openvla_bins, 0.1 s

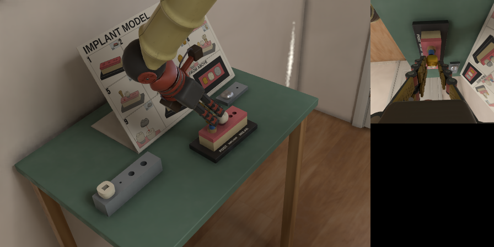R 57 -26 1019, 48 32 82, -72 -39 58, 25. Camera 747, -9 -77 -64

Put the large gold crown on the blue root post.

129 129 128 128 128 128 40
